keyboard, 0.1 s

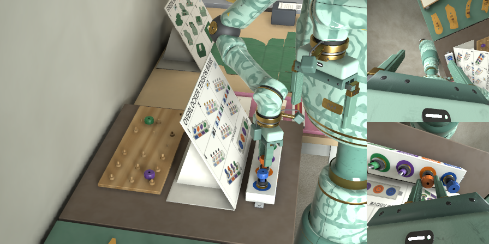R 226 1003 1411, 0 100 0, 27 0 -96, 30. L 264 612 1025, 0 100 0, -66 0 75, 110. Base. Camera 1080, 0 53 85, 100 1 0

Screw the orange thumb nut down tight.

R> e13 x9
